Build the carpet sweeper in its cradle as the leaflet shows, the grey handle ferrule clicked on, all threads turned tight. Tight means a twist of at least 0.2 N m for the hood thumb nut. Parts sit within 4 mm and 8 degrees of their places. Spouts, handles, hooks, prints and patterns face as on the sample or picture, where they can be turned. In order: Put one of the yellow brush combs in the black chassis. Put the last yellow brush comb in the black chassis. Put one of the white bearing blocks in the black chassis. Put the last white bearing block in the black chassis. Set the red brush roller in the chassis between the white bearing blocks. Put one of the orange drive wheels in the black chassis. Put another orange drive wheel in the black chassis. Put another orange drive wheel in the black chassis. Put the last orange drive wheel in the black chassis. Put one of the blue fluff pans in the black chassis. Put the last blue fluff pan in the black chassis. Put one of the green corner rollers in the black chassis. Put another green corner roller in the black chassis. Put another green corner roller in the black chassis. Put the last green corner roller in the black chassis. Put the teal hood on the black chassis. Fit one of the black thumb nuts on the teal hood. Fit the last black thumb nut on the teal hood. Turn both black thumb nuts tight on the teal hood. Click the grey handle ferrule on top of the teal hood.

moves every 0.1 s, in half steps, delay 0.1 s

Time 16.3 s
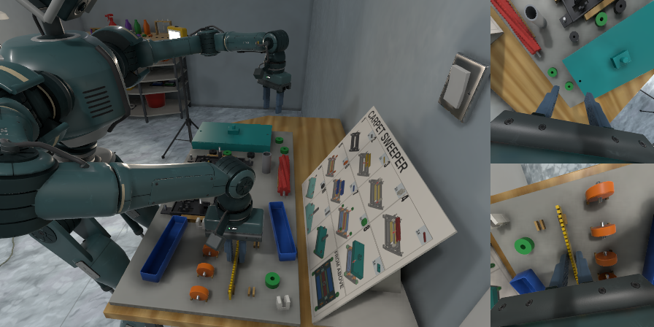C534 R493629351500600500401500512016e434549312 L522597479500600500439500579049e467553529

hold
R500498500500500500484
hold
hold
hold
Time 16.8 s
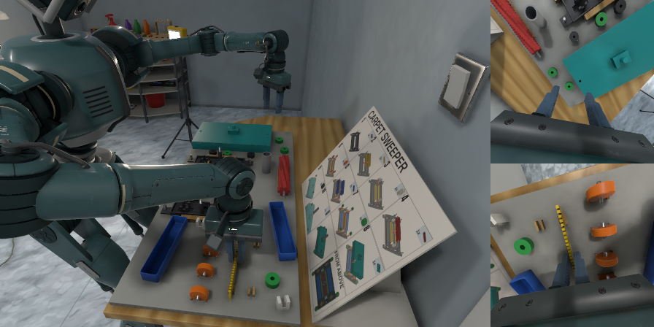C534 R494629351500600500401500512005e434549312 L522597479500600500439500579049e467553529

hold
hold
R499498502
R499480502
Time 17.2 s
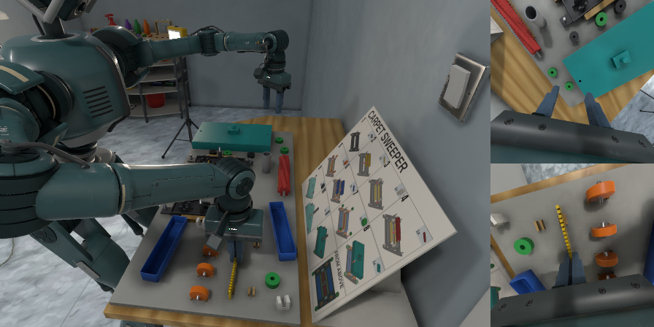C534 R494629351500600500401500512003e434549312 L522597479500600500439500579049e467553529

R500458506
R496444526
R490440550
R486458576e524474525
